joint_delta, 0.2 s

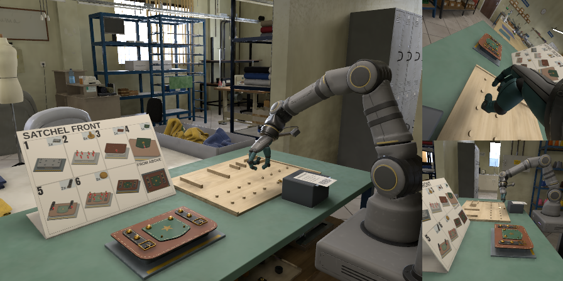R joints 18 18 12 102 42 68 -101, 447 68 99, -10 10 -99, 23 97 7, 11, tips 14 22 91, 14 56 92, 5 36 62. Torso joints 505. Base. Camera -171 876 450, 70 -67 -24, -69 -72 -1

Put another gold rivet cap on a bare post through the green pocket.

R543541454442471593447501t500500500i500500500m500500500
